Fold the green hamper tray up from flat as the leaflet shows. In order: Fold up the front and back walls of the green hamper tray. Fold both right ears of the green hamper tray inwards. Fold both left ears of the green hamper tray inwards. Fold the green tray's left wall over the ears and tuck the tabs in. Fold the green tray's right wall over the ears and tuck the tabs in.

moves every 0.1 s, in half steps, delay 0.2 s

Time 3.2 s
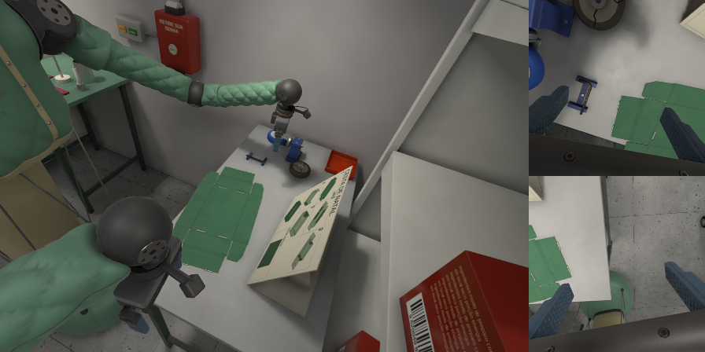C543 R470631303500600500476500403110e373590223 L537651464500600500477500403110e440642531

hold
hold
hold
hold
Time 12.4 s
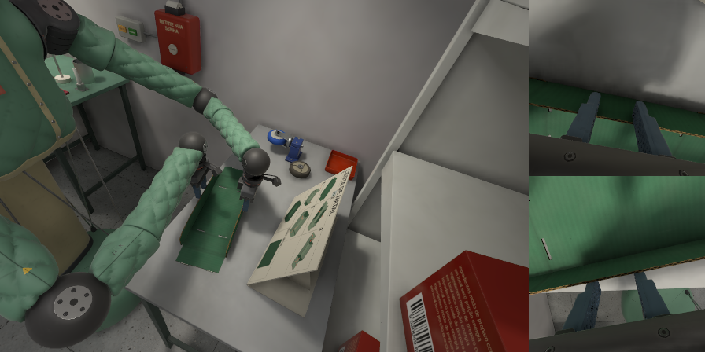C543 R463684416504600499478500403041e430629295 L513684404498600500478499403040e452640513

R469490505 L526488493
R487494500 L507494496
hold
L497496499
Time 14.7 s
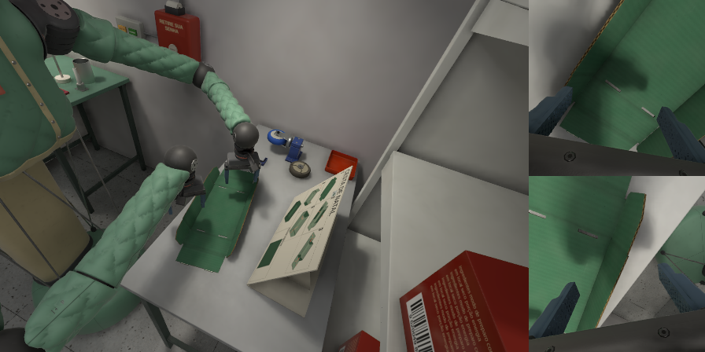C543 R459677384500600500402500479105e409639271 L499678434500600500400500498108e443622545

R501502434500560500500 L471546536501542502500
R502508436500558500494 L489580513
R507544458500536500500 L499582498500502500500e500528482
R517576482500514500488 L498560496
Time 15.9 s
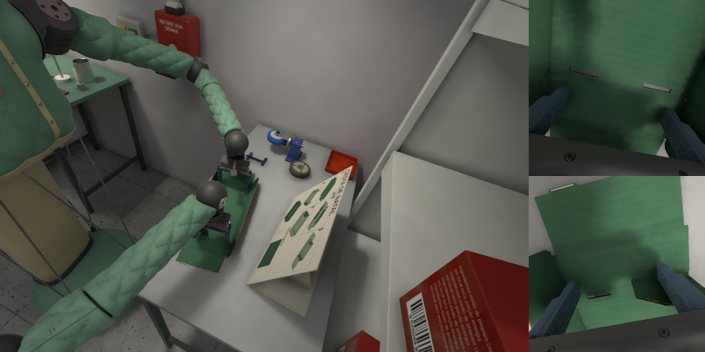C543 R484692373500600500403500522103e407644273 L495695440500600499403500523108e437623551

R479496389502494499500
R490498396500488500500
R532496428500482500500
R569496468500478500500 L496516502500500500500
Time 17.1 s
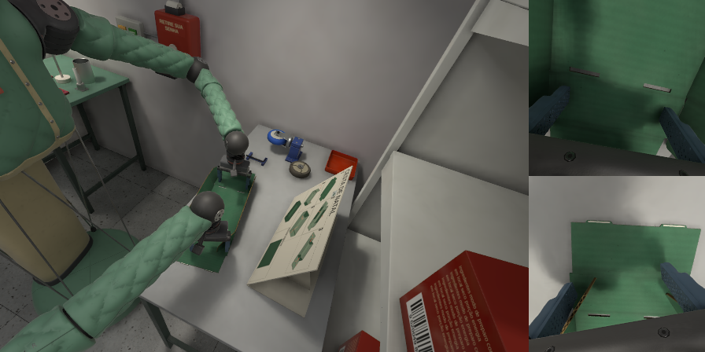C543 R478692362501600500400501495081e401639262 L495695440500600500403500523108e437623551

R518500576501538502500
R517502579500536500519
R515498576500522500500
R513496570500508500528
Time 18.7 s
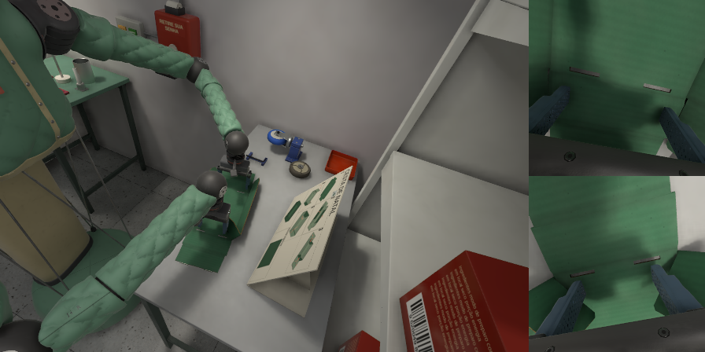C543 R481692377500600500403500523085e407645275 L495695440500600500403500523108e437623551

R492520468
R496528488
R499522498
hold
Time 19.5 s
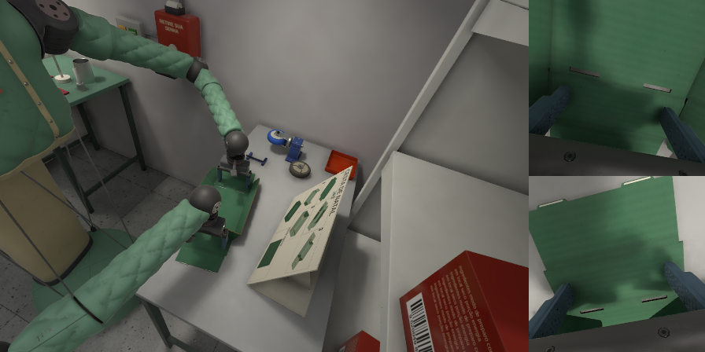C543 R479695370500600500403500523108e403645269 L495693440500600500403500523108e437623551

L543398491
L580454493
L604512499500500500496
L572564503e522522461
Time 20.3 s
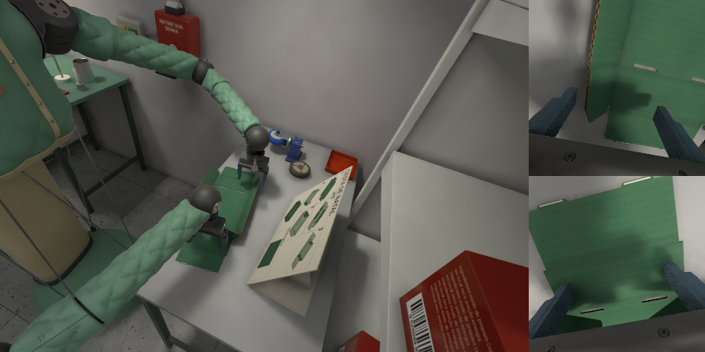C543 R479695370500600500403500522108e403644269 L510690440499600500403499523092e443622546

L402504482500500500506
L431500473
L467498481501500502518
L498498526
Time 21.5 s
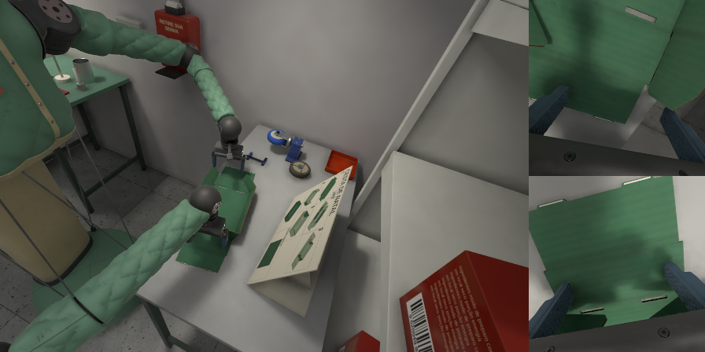C543 R479695370500600500403500522108e403645269 L488691459500600500401501513110e425614566

hold
hold
hold
R496506500500500500460 L497496495500498500460
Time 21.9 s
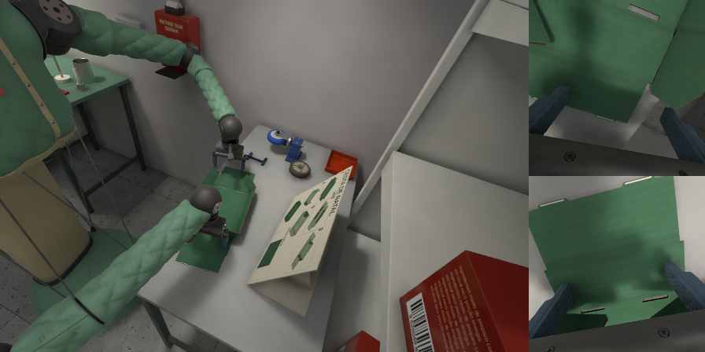C543 R479695370500600500402500522108e403644269 L488692459500600499401500512110e424614567

R497510499500500500460 L497496490
R501512486500500500460 L498498483
R506512469500500500460 L499500478502500499481
R509512452500500500460 L502500465502498499500
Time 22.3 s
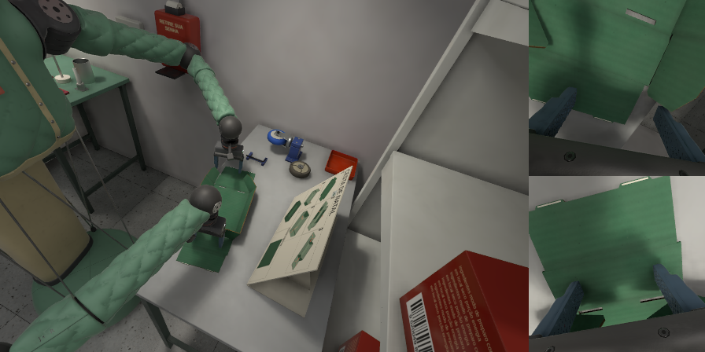C543 R479695370500600500402500522069e403644269 L487691458500600499401500512072e425614566

R509512445500500500464 L502498456500498500529
R510512438 L500496450500498500500
R512512437 L500496448500498500515
R510512438 L500496450500496500500
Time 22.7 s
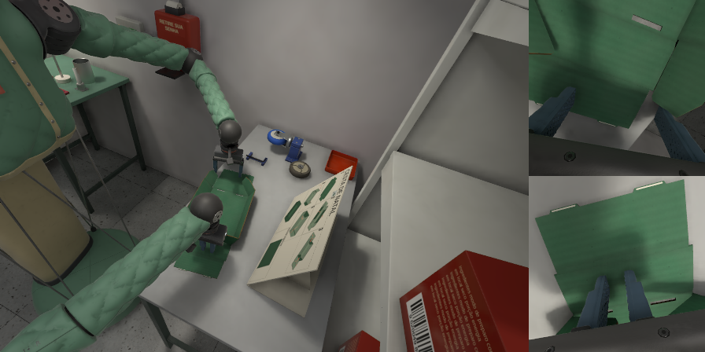C543 R482695358500600500402500522020e399642263 L488691449500600500401500510109e430619561

R510512447 L500498457
R504512466 L499498473502498499500
R500512484
hold
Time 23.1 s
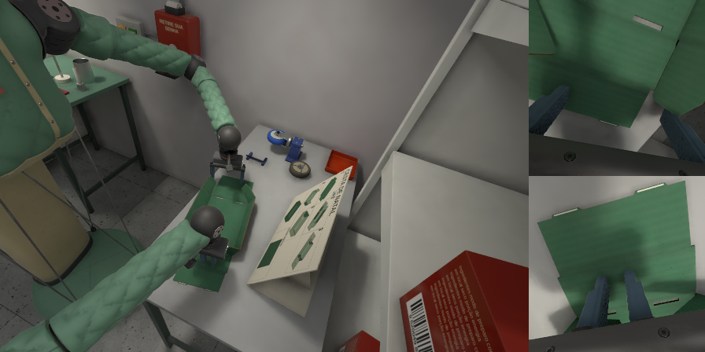C543 R483695351500600500402500522020e397639258 L488692442500600500400500509110e434623555

hold
R496502497497498499505 L487498505500496500500
R495494503497494499540 L472498508500492500500
R490492510500496500540 L467496506500488500500
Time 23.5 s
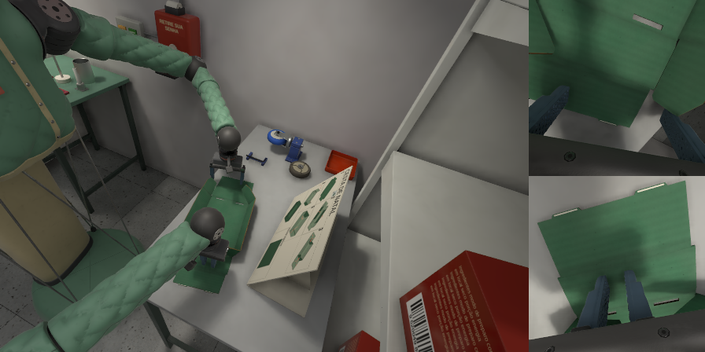C543 R483695350500600500402500521020e396639258 L487692442500600500400500507110e433623555

R486492516500498500540 L467496497500486500500
R486496516500500500540 L474496485500486500500
R489498513500500500540 L483498473500486500500
R492502506500500500521 L491498466500488500500
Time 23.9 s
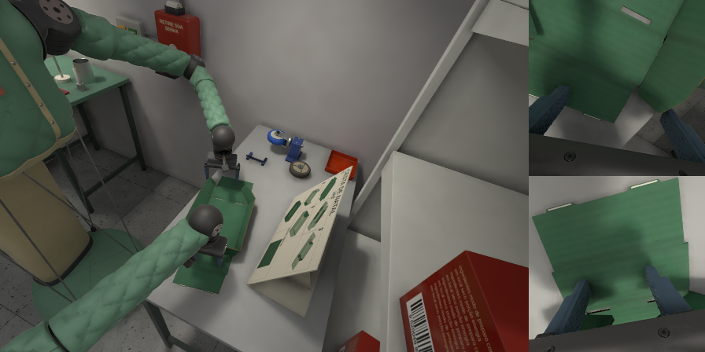C543 R481694353500600500402500519087e397639259 L481691442500600500400500498110e431623557

R496506502 L501498468500490500500
R499512498 L532498474
R499516498 L564498480500498500490
R497518499 L582498484
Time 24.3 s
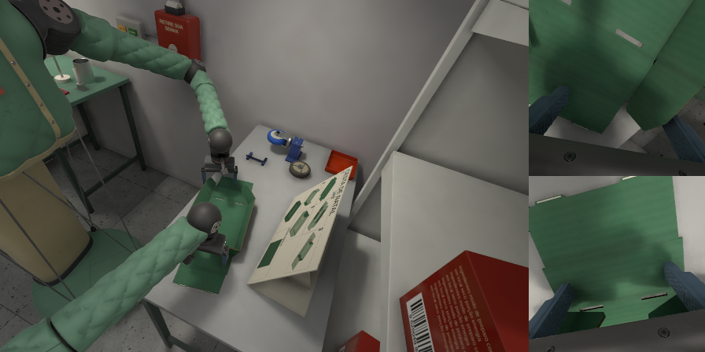C543 R481695354500600500402500519108e397640259 L484691435500600500400500491110e434627552

L577498479500502500471e542504455
R497518499 L538500461500516500500
L502496440499530498500
L480498424501538497500
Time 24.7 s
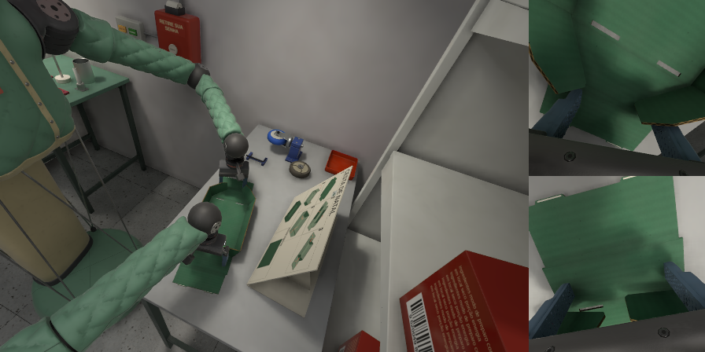C543 R481695354500600500402500520108e397640260 L497692430499600500400499495081e441628543

L482498419502536499519
L484498420500522500500
L487498430500508500528
L490496447
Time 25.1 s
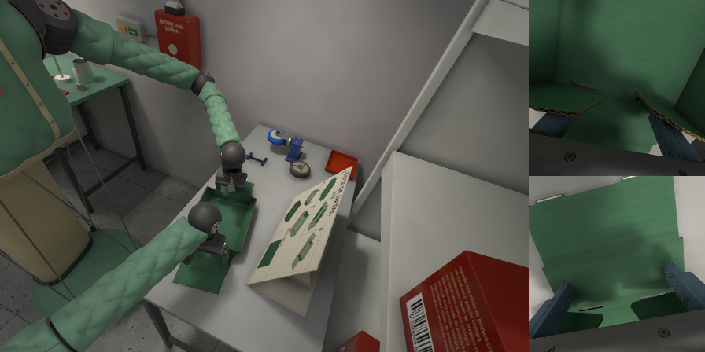C543 R481695354500600500402500520108e397640260 L493692415500600500402500518089e448632532

L493496465500500500491
L496496484
hold
hold
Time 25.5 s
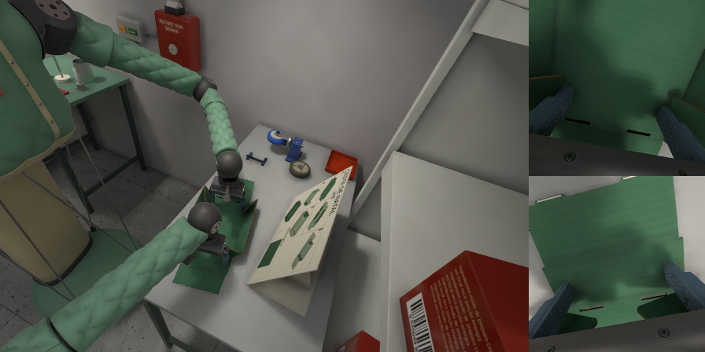C543 R481695354500600500402500520108e397640260 L491692407500600501402500519100e450634526

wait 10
R499518498 L500498500500500500490
R502514492 L506498506500500500490
R508512482 L513498516500500500490
R513512473 L523496535499500498470
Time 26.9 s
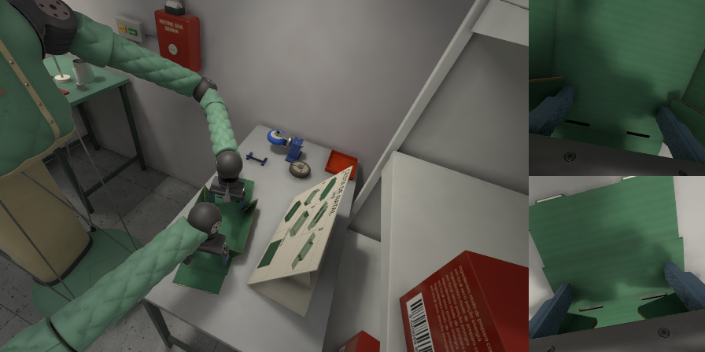C543 R481695354500600500402500520108e397640260 L492692407500600500402500519096e450634526

R514512470 L528496548499500498465
R514512470 L527496556
R513510473500500500487 L523494556500500500492
R506502481 L516494555
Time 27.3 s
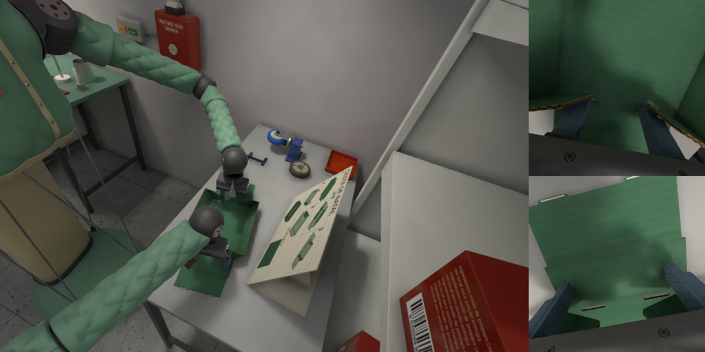C543 R484695350500600500402500519108e397638258 L497692415500600500402500519054e448631533

R499494485500500500463 L510494556502500499493
R493488474500498500500 L507496555503504501500
R489484458498496501472 L507494551504508503492
R488486448498496501500e482490478 L505496547504508503500e496480518
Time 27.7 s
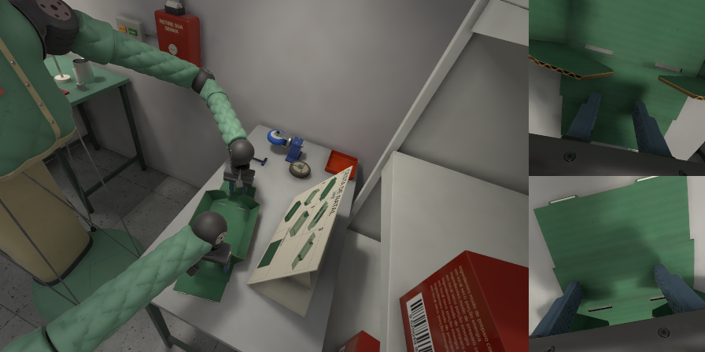C543 R485694346500600500402500519071e395637256 L501691427500600500402500519039e444627541

R489488445498494501478 L504498546503506501492
R488490436498494501500 L507500546502504499500
R487492425496494502492 L507502546502502499496
R485498417 L507500546504502500500
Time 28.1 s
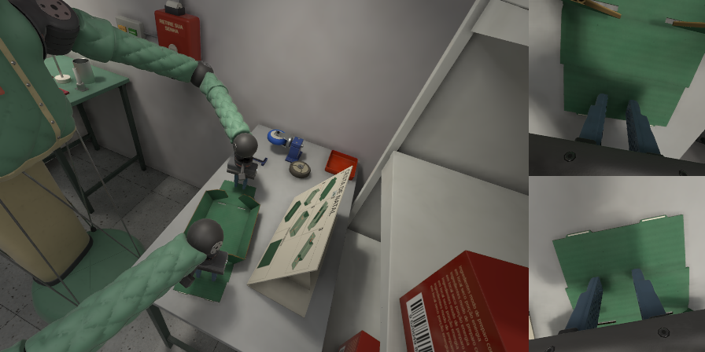C543 R483692336499600499401499515028e390633249 L503691437499600502403498524023e442622547

R485502417498496501500 L506502545
R488510448498498501500 L502506526
R494514480 L500512509
R498510501 L499510498
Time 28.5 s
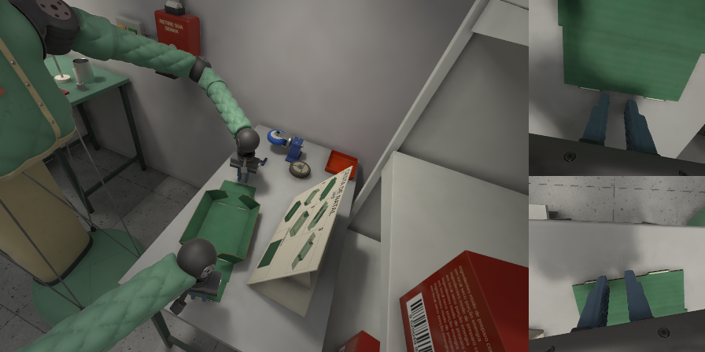C543 R480692319498600497401498512020e382629241 L505692447499600504403498525019e439620551

hold
hold
hold
hold
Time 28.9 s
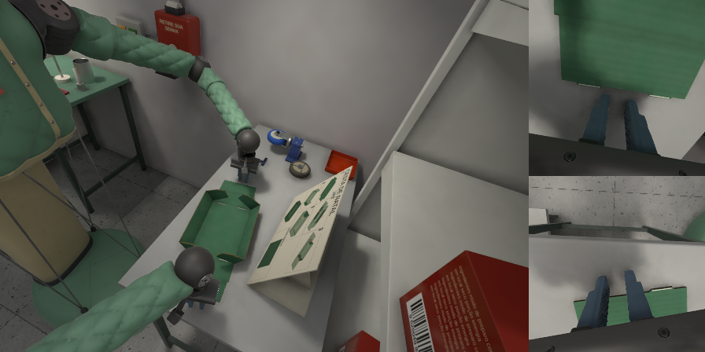C543 R480694319498600497401498513020e382630242 L505694447499600504403498525019e439621551

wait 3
R497498499
hold
hold
R489504508 L490502498500502500500
R482510517500502500500 L485508497
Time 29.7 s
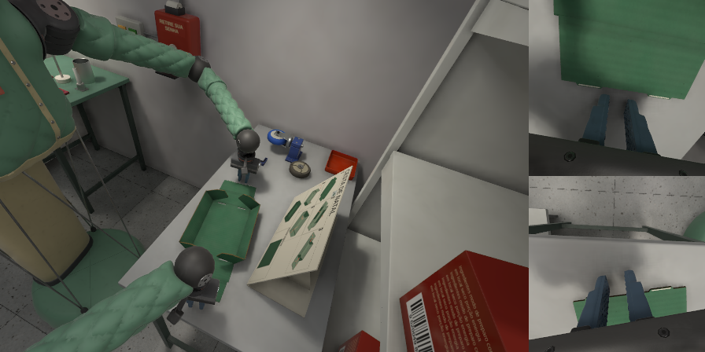C543 R479694319498600497401498513020e382630242 L505694447499600504403498525019e439621551

R485508519 L485506490500502500500
R495500516501502497500 L491498487498502496500
R499498512500500487500 L496496488497502486500
R500494504498498474500 L498494496495500473500
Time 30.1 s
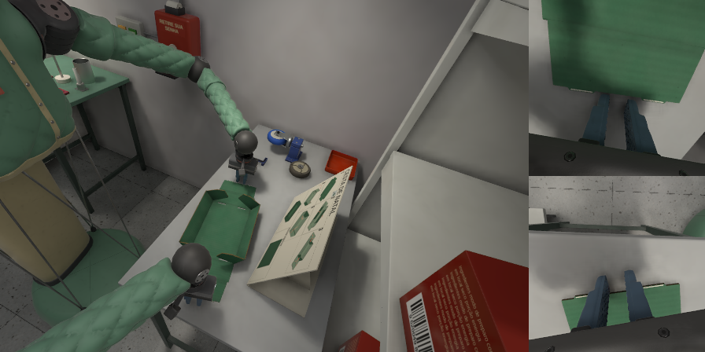C543 R477695322498600496401499514020e382631243 L503695445500600504404499527019e438622551

R497492504497498465500 L495490496491500466500
R497492504498498462500 L495490496490502464500
R497490504496498463500 L495490496490502464500
R497490504496500468500 L496490493492500468500
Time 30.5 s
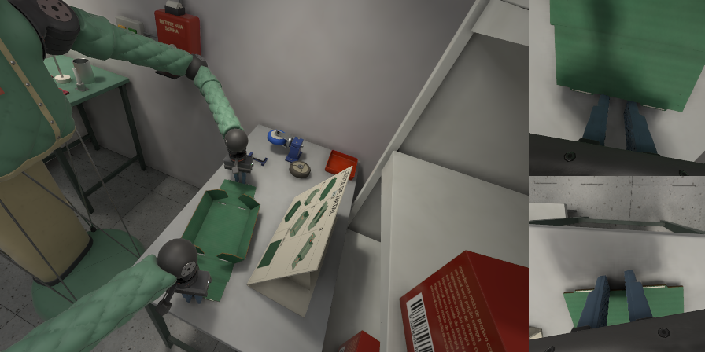C543 R477694323520598493403521513020e375631239 L503694445521598499406521526019e433621557

R497492506500512482500 L496490493496488484500
R497494506501522497500 L496490493497478499500
R500494504502518504500 L496494493499484503500
R500496504 L496496493499494503500
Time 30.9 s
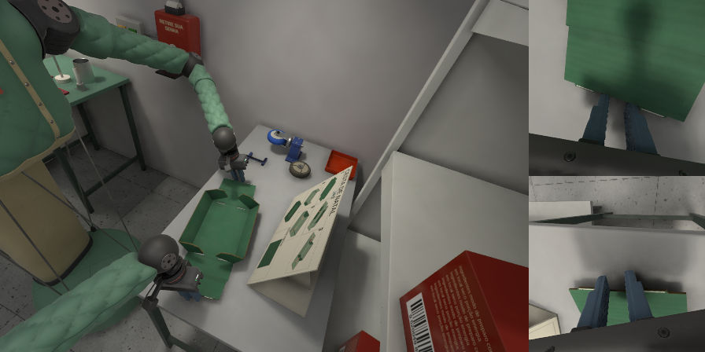C543 R477693323532594489408534520020e372633238 L502693445534594498407533518019e430622559

L496496493498498501500
hold
hold
R498496505503500501500 L496494493499500503500
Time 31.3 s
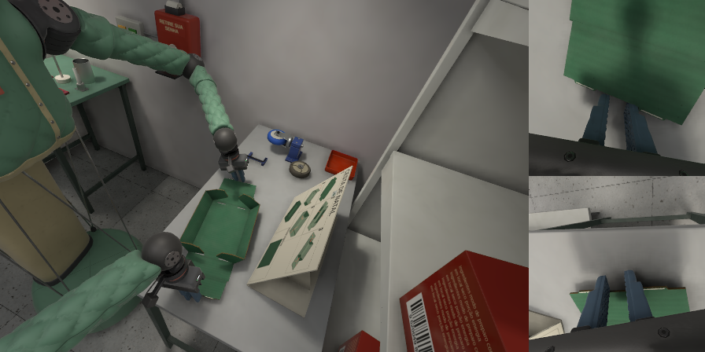C543 R477693323530594488408532523020e373633239 L502693445533594500407533515019e430622558

R501484506505500513500 L497482490500500513500
R502470508509500525500 L498468488500500525500
R504458512512498530500 L500458482499502532500
R502456517512494530500 L498456479500506534500
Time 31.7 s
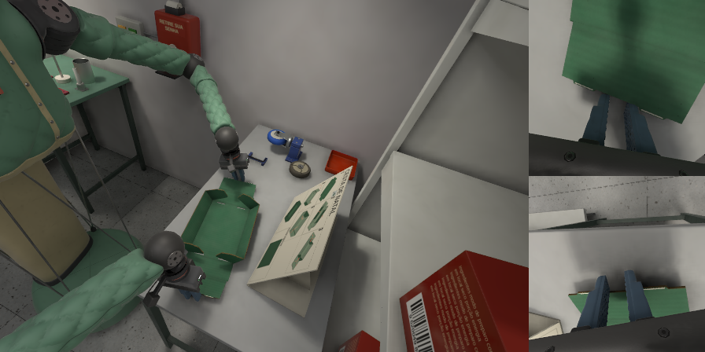C543 R477690324522597490406524523020e376632240 L502690444524597501404524516019e433621556

R503450523511494528500 L495450473498508530500e545490465
R503448530510496524500 L492446468498506526500
R504448534508498514500 L491446462
R505452538 L489450458499500507500
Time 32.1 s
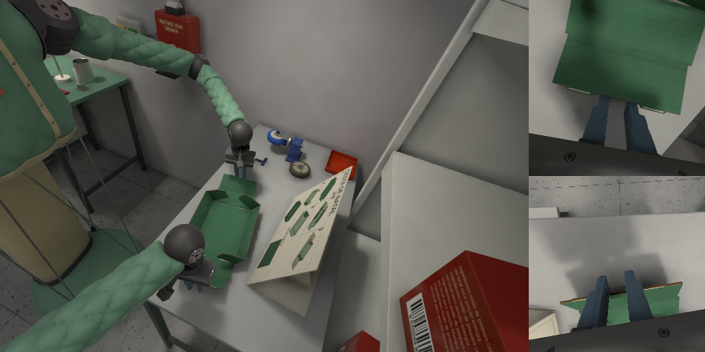C543 R478681328503600498402503521020e384629243 L502681440503600500402503520019e440619551

R504458541 L488456456
R503466539 L491464457
L495484478
R498498496 L498500501
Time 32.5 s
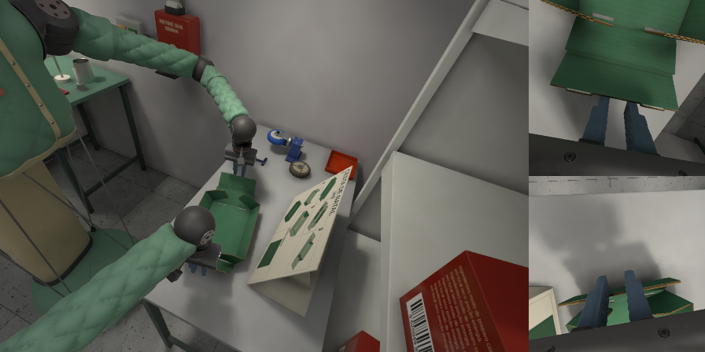C543 R480673336500600500402500521020e391628247 L500672432500600500402500520020e445619545

R494518472 L503518528
R492528455500500500512 L505532543
R489512449 L507542551500492500500
R491484462500500500540 L508540548499484498500
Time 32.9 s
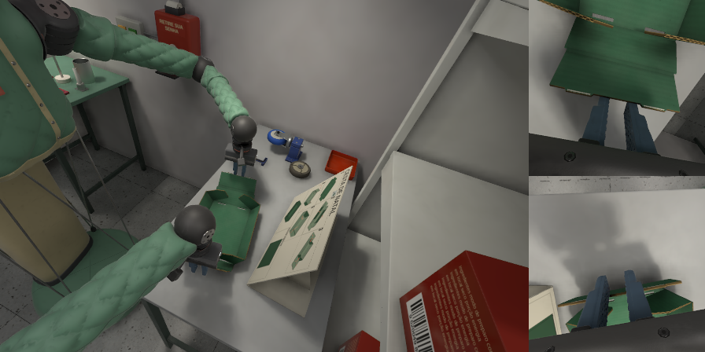C543 R479676332500600500402500521020e388628244 L501676436500600500402500520019e442619548

R499468507 L504526534499476498500
R507470555500500500540 L501514522500470500500
R514484590 L501506515500466500500
R517496600500500500524 L502506512500466500500
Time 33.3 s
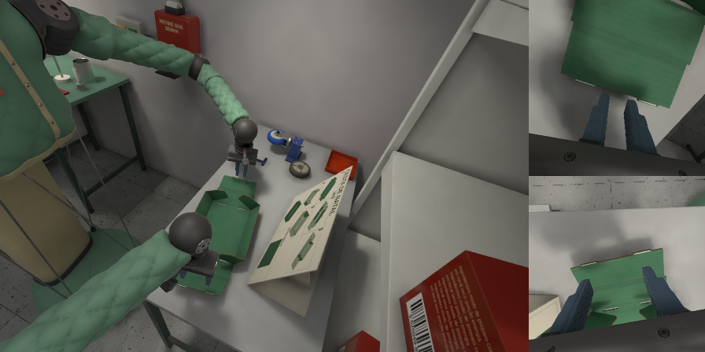C543 R479672333500600500402500520081e389627244 L502682444500600500400500504019e438620553

R517506600 L501504511500466500500
R513508584 L500500509500468500500
R505506552 L498498505502480499500
hold
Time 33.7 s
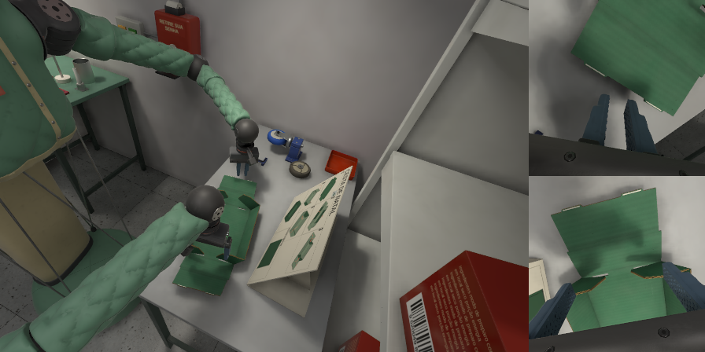C543 R484673352500600500402500520105e402631257 L503684446500600500402500479019e436621554

hold
L496496497500500500500
R499500498 L502496499498496501500
R499512494 L522496504494478506500
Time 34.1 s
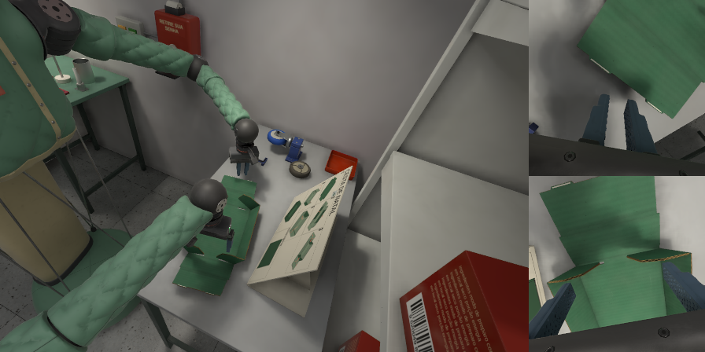C543 R484673355500600500402500520105e403632258 L503684447500600500403500476019e436621554

R498524488 L541496505490458510494e513508482
R498524488e491516505 L539498502484446513500
R499516494500500500486 L524502498484444513500
R497512499 L510508497484444513500
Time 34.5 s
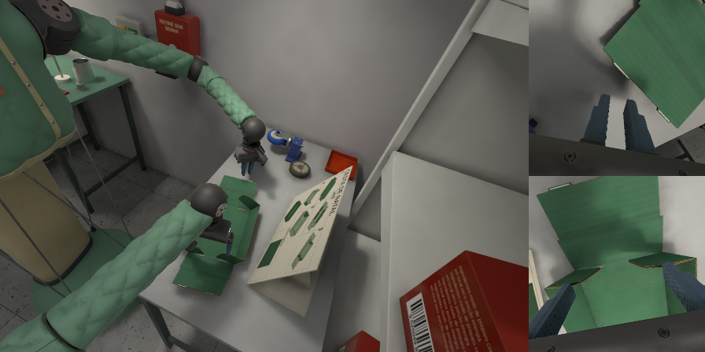C543 R484677353500600500402500520105e401633258 L510684447493599491415490449013e437622552

R497518504500500500463 L502510495486444512500
R498520505 L498514492487444514500
R496518505501500502477 L498514492484444513500
R496524505 L495516491484444513500
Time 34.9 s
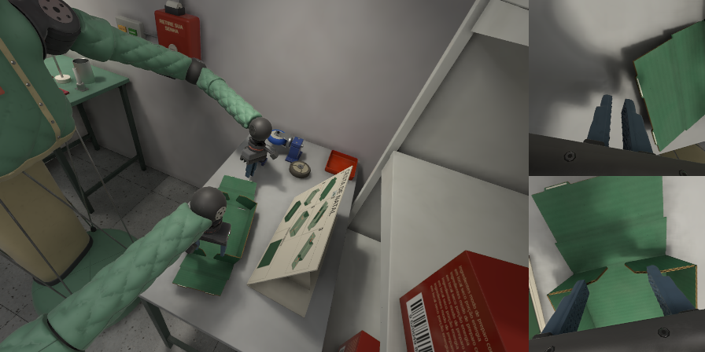C543 R484679354501600499402501521067e401634259 L511687446490597479439478424013e433626553

R497520506500500500487 L496516493486446512500
R497524506 L498512492488456511500
R497520506 L499508494490468507500
L498502496495484503500
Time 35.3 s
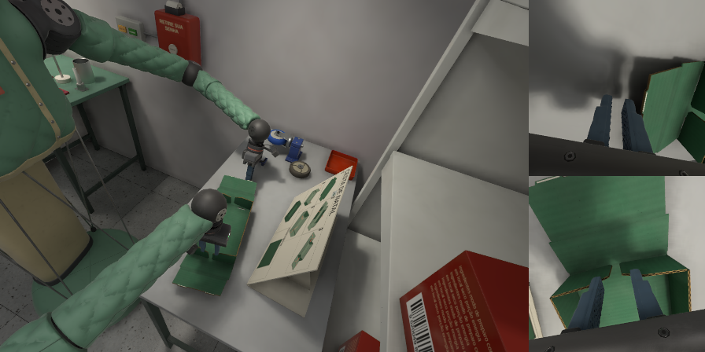C543 R484682355500600499402500521032e401636260 L511690445491594466474465410013e428630555

R496518502 L498500496498494501500
R496518500 L499498498
hold
R496518500501498502494 L498496496
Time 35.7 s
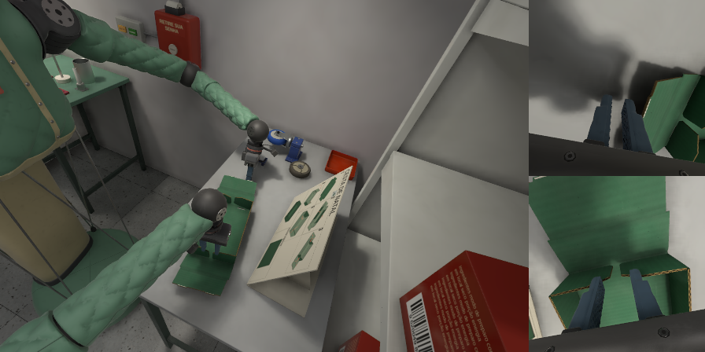C543 R484682355500600499402501521032e401636260 L511691444493593463482462409013e427631555

R496520500 L496492488
R496520500 L496484480501500497500
L495452469500498491500e515492494
L491418457500494482500
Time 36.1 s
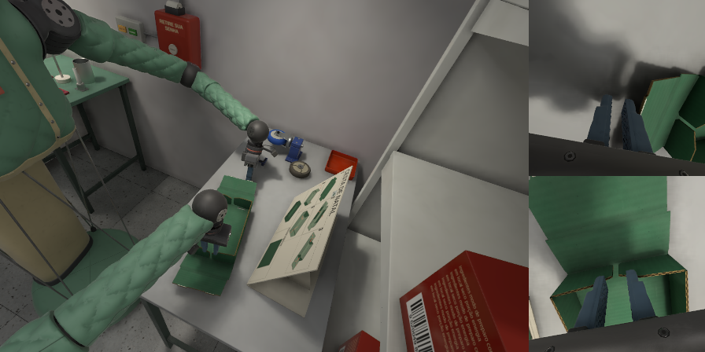C543 R484683355500600500402500520024e401636260 L510690442493593463482463409013e428631555

L487402432510490472500
R495516498 L482410415526490464527
L480428402542494455500
L481454406550494453537
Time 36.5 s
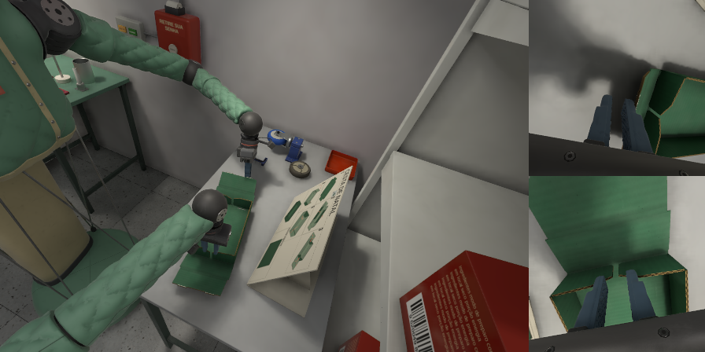C543 R484683355500600500402500520024e401636260 L508673430513595471481473406013e433628552

R496514497500500500500 L484478420533494455500
L488500439511498460500
L488522456496500468500
L488534461494500472500
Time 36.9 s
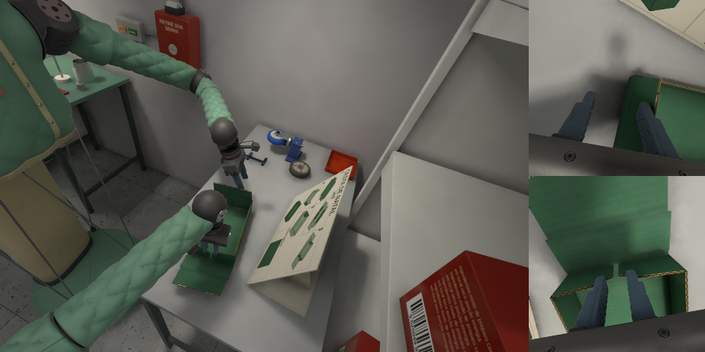C543 R484683355500600500402500520023e401636260 L505668415543590492481501402050e442633538

L489546467497502477500
L493550474498502483500e488530486
L495552482e491524487
L495550487501500497495e492522486
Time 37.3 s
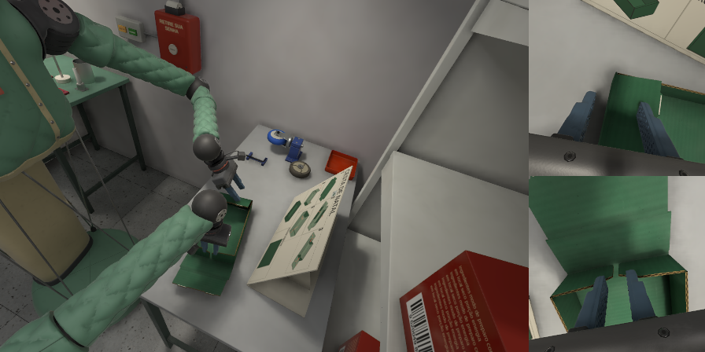C543 R484683355500600500402500520023e401636260 L503677408558581489481500402050e439640535

L495552491
L498548496500502500487
L499540503
L498534505501500502497
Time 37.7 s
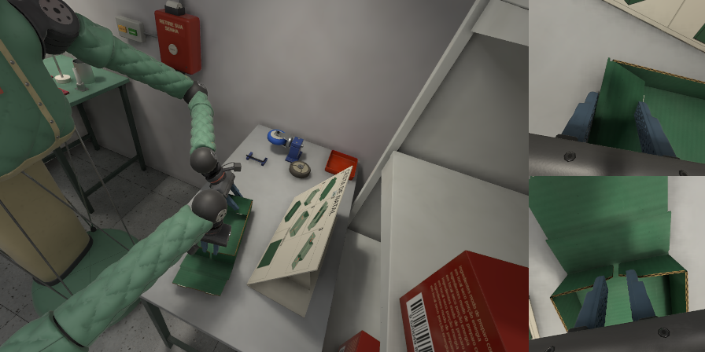C543 R484683355500600500402500520024e401636260 L503686406559580488480500402038e437644534

L499522507
L501510506500500500494
L501500511
L500496513502500499478
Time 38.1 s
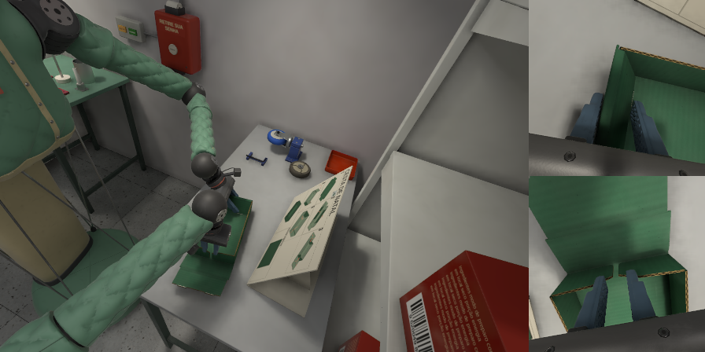C543 R484683355500600500402500520024e401636260 L503691407559580488480500402029e435645535

L501496515
L501498511
hold
hold
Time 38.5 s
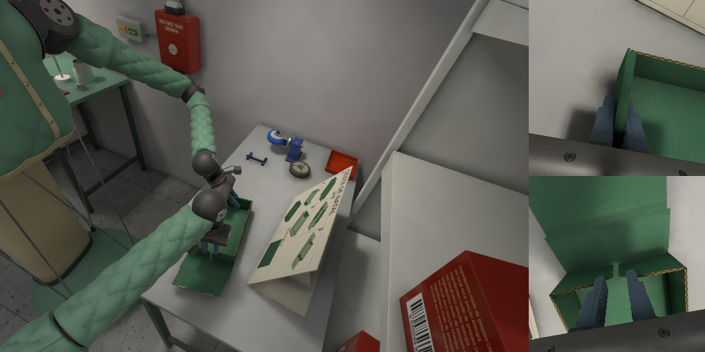C543 R484683355500600500402500520024e401636260 L503691409559580488480500402009e434644537

R498482492500488500500 L502498504502500492497
R498454483502474499495 L504498503502500483500
R485456458507454496500 L504500503501500477504e492508502
R469476433512438493500 L503504501499500473500
R458494413516430492500 L500512500
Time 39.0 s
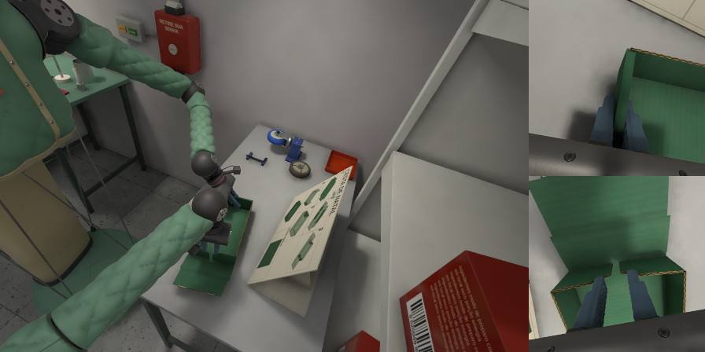C543 R484678353500600501400500507026e400631255 L504691410563576488480501402009e433645537

R456496408517428489500 L497524499
R455498404518428486500 L498530501
R456502405518428486495 L498534501
R463512422517430484500 L498534501
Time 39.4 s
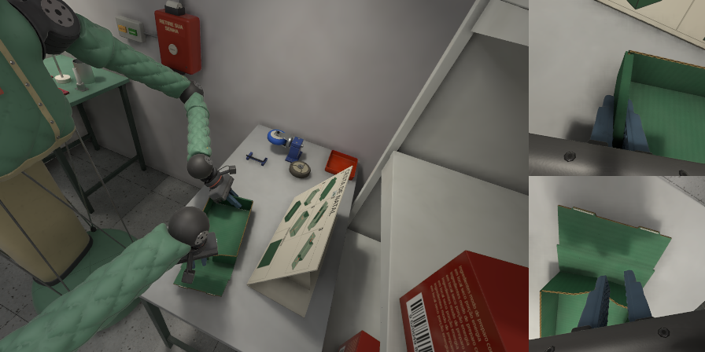C543 R475676336504599513410509459019e380624237 L504691410570570487480502402009e432646538

R468526444516430483500 L498532501503500496500
R477542469514430479500
R484552491513432477500
R492548506511442478500
